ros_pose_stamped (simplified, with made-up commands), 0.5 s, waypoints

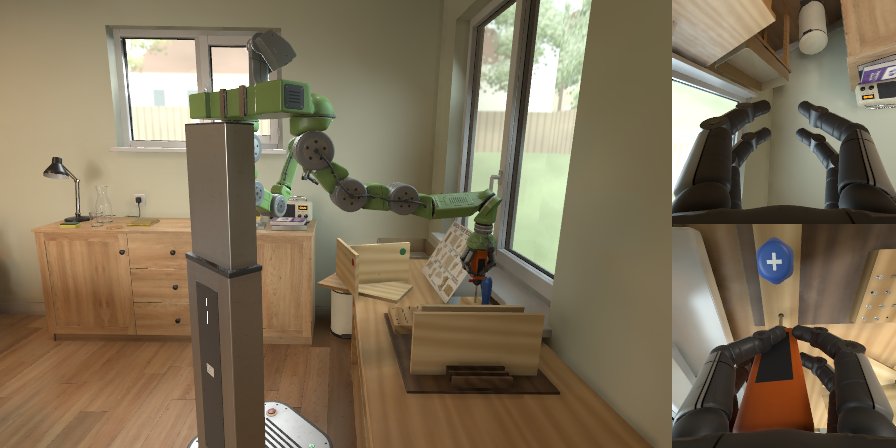R 590 -499 925, 6 7 -100, -71 70 1, 6, tips 20 -5 140, 18 17 143, -18 22 145, -18 -29 145. L 626 348 1182, 75 16 -64, -20 98 0, 30, tips 18 23 146, 18 -23 147, -18 -23 147, -18 23 147. Base. Camera -684 -1067 1362, 69 69 -20, 71 -70 1
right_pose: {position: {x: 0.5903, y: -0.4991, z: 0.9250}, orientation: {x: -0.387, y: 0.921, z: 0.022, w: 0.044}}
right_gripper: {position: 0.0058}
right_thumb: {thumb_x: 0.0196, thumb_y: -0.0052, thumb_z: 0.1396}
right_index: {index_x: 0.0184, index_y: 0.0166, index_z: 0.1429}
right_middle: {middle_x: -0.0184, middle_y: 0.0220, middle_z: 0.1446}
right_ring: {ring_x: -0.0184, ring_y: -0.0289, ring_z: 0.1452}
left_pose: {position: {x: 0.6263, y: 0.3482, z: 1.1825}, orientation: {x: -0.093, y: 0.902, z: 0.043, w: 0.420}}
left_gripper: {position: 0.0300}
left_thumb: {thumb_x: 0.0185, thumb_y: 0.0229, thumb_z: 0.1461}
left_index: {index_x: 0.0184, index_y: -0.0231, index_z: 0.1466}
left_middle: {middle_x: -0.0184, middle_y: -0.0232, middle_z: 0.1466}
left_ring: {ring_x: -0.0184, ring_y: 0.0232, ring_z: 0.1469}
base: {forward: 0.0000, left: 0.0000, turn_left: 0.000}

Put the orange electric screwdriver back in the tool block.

right_pose: {position: {x: 0.5901, y: -0.4995, z: 0.8885}, orientation: {x: -0.387, y: 0.921, z: 0.020, w: 0.044}}
right_gripper: {position: 0.0000}
right_thumb: {thumb_x: 0.0180, thumb_y: 0.0115, thumb_z: 0.1284}
right_index: {index_x: 0.0184, index_y: -0.0242, index_z: 0.1164}
right_middle: {middle_x: -0.0184, middle_y: -0.0243, middle_z: 0.1150}
right_ring: {ring_x: -0.0184, ring_y: 0.0249, ring_z: 0.1137}
left_pose: {position: {x: 0.6263, y: 0.3483, z: 1.1825}, orientation: {x: -0.093, y: 0.902, z: 0.042, w: 0.420}}
left_gripper: {position: 0.0303}
left_thumb: {thumb_x: 0.0185, thumb_y: 0.0231, thumb_z: 0.1462}
left_index: {index_x: 0.0184, index_y: -0.0230, index_z: 0.1466}
left_middle: {middle_x: -0.0184, middle_y: -0.0231, middle_z: 0.1467}
left_ring: {ring_x: -0.0184, ring_y: 0.0237, ring_z: 0.1463}
base: {forward: 0.0000, left: 0.0001, turn_left: 0.000}
